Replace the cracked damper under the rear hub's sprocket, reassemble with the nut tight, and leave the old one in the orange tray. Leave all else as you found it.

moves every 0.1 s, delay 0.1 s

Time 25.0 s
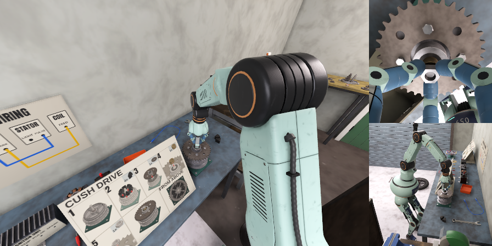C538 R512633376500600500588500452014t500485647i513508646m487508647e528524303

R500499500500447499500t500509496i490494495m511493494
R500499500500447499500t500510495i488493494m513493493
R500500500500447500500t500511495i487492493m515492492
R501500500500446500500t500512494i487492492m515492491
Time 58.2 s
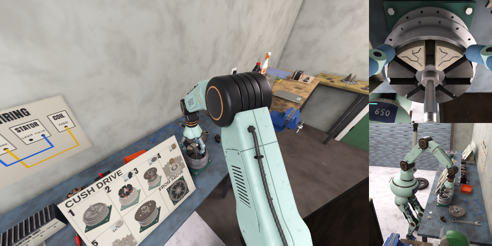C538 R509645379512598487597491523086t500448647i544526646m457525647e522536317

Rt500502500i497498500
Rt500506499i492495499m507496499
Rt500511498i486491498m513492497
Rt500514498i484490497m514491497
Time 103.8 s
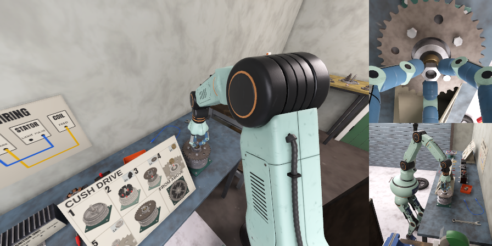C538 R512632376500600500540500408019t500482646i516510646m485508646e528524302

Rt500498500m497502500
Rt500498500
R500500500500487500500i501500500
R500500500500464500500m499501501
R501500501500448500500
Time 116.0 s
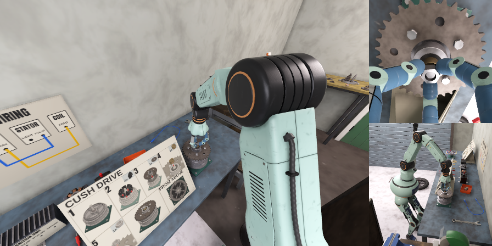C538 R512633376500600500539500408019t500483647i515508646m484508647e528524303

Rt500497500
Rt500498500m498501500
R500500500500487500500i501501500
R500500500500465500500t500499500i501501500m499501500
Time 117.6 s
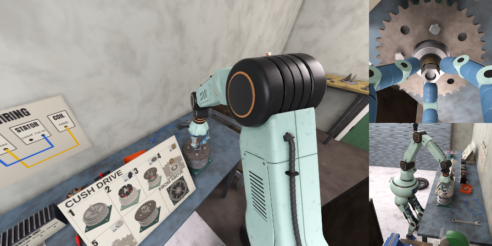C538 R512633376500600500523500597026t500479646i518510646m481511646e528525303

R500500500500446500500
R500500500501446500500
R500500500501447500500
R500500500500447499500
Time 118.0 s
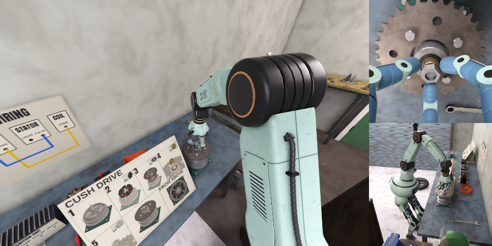C538 R512633376499600500444500583026t500479646i518510646m481511646e528524303

R500500500500446499500
R500500500500446500500
R500500500500447500500
R500500500500447500500
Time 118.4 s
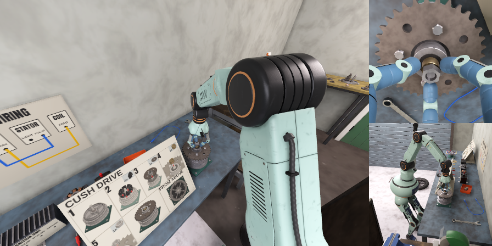C538 R512633376500600500401500514026t500479646i518510646m481511646e528525303

R500500500501447500500
R500500500501445500500
R500500500500446499500t500504500i496498500m504498500
R500500500500446499500
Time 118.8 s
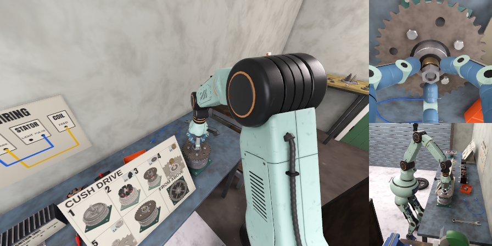C538 R512633376500600500422500438025t500479646i518510646m482510646e528525304

R500500500500458500500t500504500i496498500m504498500
R500500500500480500500t500504500i496498500m504498500
R500500500500496500500t500504500i496498500m504498500
Rt500504500i500499500m499500500
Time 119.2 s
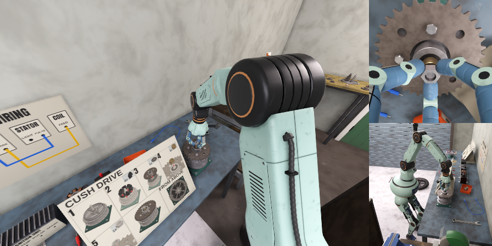C538 R512633376500600499451499413016t500484647i514508647m486508647e528525304

Rt500503498i495497497m505497497
R500500500500512500500t500507496i489494494m511494494
R500500500500534500500t500511494i484491491m516491491
R500500500500550500500
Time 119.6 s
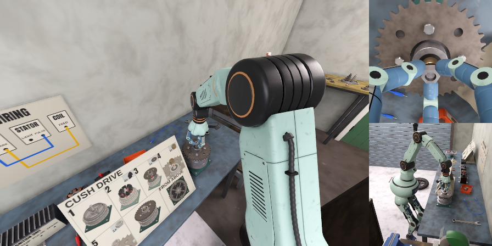C538 R512633376500600499431499428014t500485646i513507646m487508646e528525304

R500500500500553500500m514491492
R500499500500553500500
R500499500500554500500
R500500500500554500500i485493492
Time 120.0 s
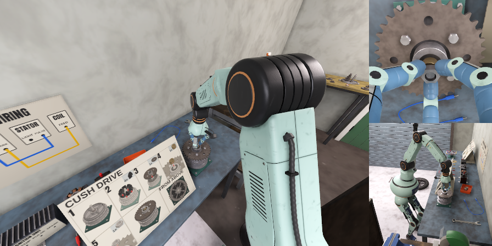C538 R512633376500600500400500501013t500485646i513507646m487508646e528525303

R500500500500554501500
R501500501500554501500
R501499501499554500500
R500499500499555500500
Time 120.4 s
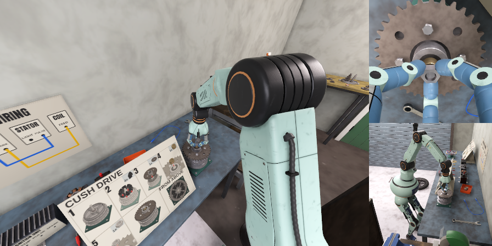C538 R512633376500600500432500573013t500485646i513507646m487508646e528525304

R500500500500555500500
R501500500500554500500
R501499500500554500500
R500500500500554500500
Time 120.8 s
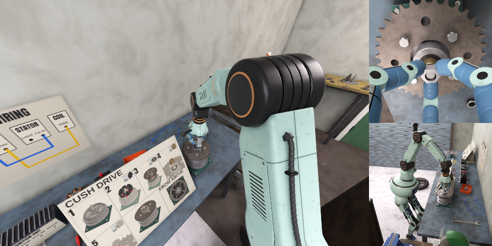C538 R512633376500600500510500600013t500485646i513507646m487508646e528525303

R500500500500553501500i484493491m512491493
R501499500500554501500
R501500500500555500500
R500500500499553500500
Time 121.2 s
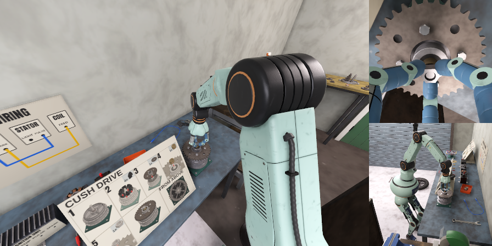C538 R512633376500600500580500561013t500485646i513507646m487507646e528525303

R500499500499553500500
R501500500500553500500
R500500500500554500500
R500499500500555500500
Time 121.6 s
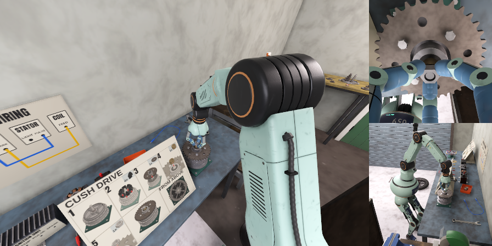C538 R512633376500600499598500483013t500485646i512507646m487507646e528525304

R500500500500553500500
R500500500500553500500t500506497i493496496m507496496
R500499500500554500500t500499500i500499500m501500500
R500500500500542500500t500498500i502501500m498501500
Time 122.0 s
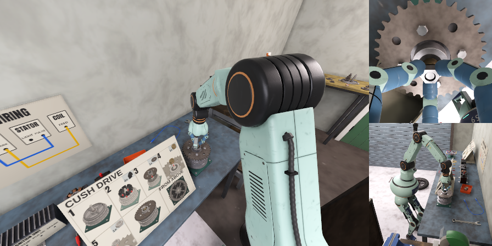C538 R512633376500600500554500416015t500484646i513507646m486508646e528525304

R500500500500519500500t500496500i503502500m497501500
Rt500496500i503502500m496501500
Ri502502500
R500500500500500500500i502502500
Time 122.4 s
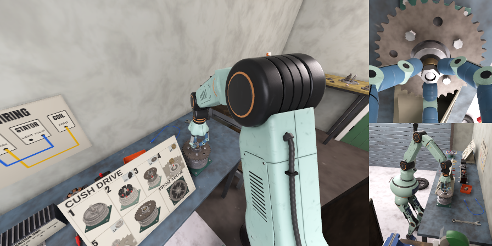C538 R512633376500600500539500408023t500480646i516509646m482509647e528525304

R500500500500488500500i502501500m499501500
R500500500500466500500t500499500
R500500500500451500500i501501500
R500500500500446500500
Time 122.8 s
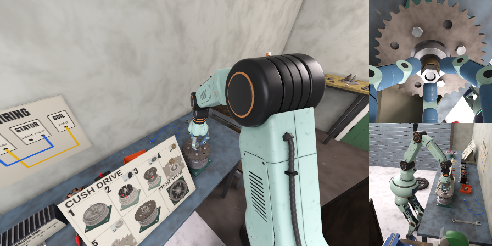C538 R512633376500600500575500433026t500479646i518510646m482510647e528525304

R500500500501445500500
R500500500501447500500
R500500500500446500500
R500500500500446500500
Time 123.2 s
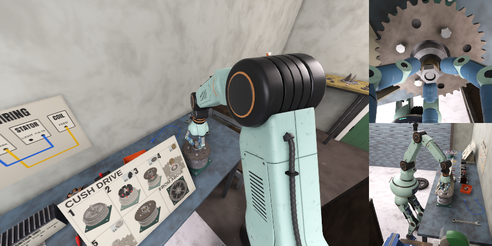C538 R512633376500600500599500510026t500479646i518511646m481510647e528525304

R500500500500445500500
R500500500500445500500
R500500500501446500500
R500500500501447500500
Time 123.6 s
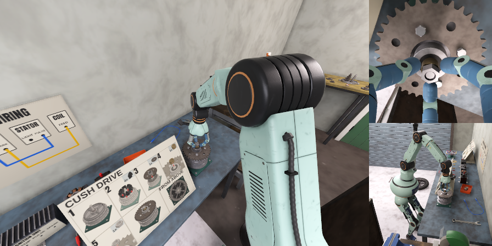C538 R512633376500600500559500581026t500479646i518511646m481510647e528525303

R500500500500447499500
R500500500500445499500
R500500500500446500500
R500500500500446500500
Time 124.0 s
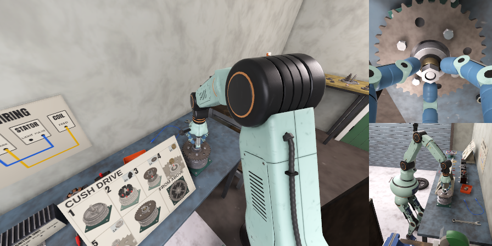C538 R512633376500600500481500598026t500479646i518511646m481510647e528525304

R500500500500446500500
R500500500500447500500
R500500500501445500500
R500500500501445500500
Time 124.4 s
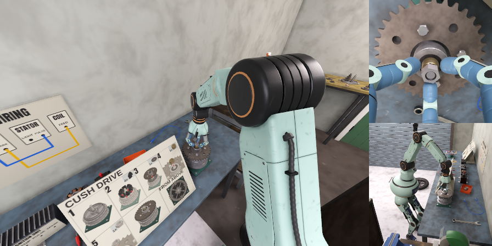C538 R512633376499600500415500552026t500479646i518511646m481510647e528525303

R500500500500445499500
R500500500500446499500
R500500500500446500500
R500500500501445500500
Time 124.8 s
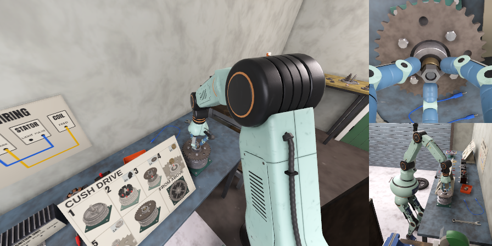C538 R512633376500600499404500472026t500479646i518511646m481510647e528525304

R500500500501446500500t500504500i496497500m505498500
R500500500500447499500
R500500500500458499500t500504500m505498500
R500500500500479500500t500504500i496498500m505497500
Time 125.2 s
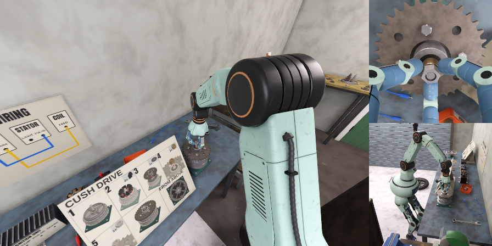C538 R512633376500600500450500414018t500482646i515509647m485509647e528525304

Rt500504500i496498500m501499500
Rt500502500i499500500
Rt500510495i486492492m516491491
R500500500500513500500t500518489i476486483m526485482
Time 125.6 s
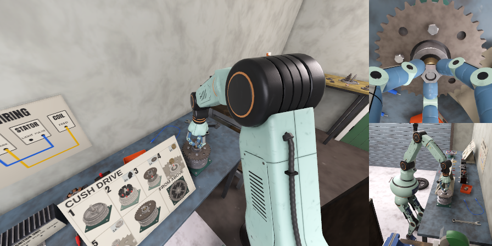C538 R512633376500600500454500411015t500485647i513508647m486508647e528525304

R500500500500536500500t500521487i474484480m529484478
R500500500500552500500t500520488m527484479
R500499500500557500500t500521488i472485479m528483478
R500499500500557500500t500523485i469484475m531481474
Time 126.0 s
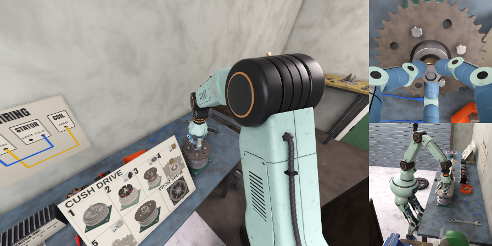C538 R512634376500600500408500460012t500486646i513507646m488508646e528525304

R500499500500557501500t500526483i466482472m533479471
R500499500500556501500t500527482i465481470m534479469
R500499500499557500500
R500499500499556500500
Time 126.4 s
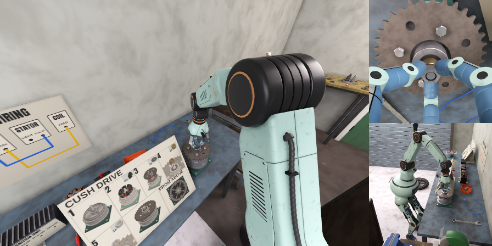C538 R512634376500600500410500544012t500486645i513506646m489508646e528525304

R500499500500557500500
R500499500500556500500
R500499500500557501500
R500499500500556501500
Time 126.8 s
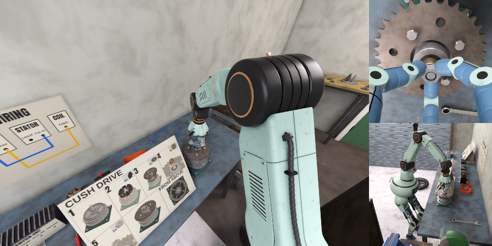C538 R512634376500600500476500597012t500486645i513506646m489508646e528525304

R500499500500556500500i464482469m534478469
R500499500500556500500
R500499500500557500500
R500499501500556501500
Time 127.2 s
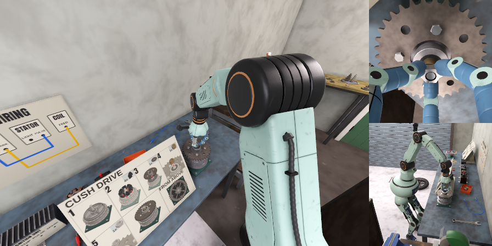C538 R512634376500600500557500582012t500486645i513507646m489507646e528525304

R500499501500557501500
R500499500500549500500
R500499500500537500500
R500499501500528500500t500525484i466484473m531479473
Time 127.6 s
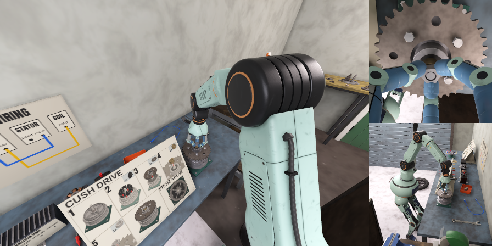C538 R512634376500600500597500523012t500486645i513506646m489508646e528525304

R500499501500525500500t500521487i471488479m525481479
R500499501500525500500t500523485i468487475m528479475
R500499501500525501500t500526482i465485471m532478471
R500499501500524501500t500528481i464484469m533477469
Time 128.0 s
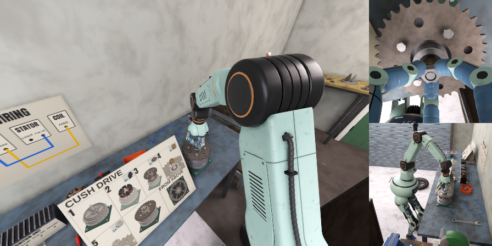C538 R512634376500600500599500485012t500486645i513506646m489508646e528525304

R501499501500525500500
R501499501500525500500t500527482
R501499501500524500500i462486469m531475470
R501499501500525500500i461488469m528474471
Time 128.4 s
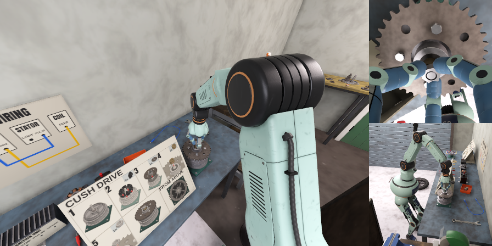C538 R512634376500600499587500450011t500486645i515504646m493510645e528525304

R501499501500525500500
R501499501501519500500i460489469m526471472
R502499501501510500500t501527482i460490469m525469472
Rt501527481m524468471
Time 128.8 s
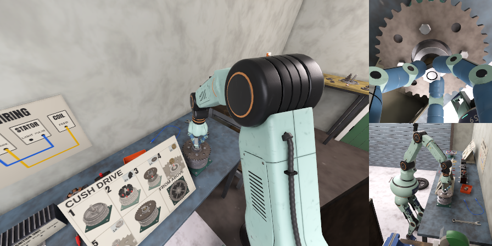C538 R512634376500600499571500429012t500486645i516502646m494512645e528525304

Rt501527481i458492468m523467471
hold
Rt501518490i471492482m518478483
Rt500503499i495499498m503496498
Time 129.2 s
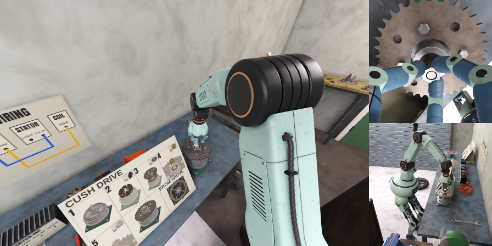C538 R512634376500600500570500429013t500485645i515503646m493512645e528525304

Rt500499500i501501500m499501500
Rt500497500i503502500m497502500
Rt500493500i506505500m491504500
Rt500491500i506507500m488502500
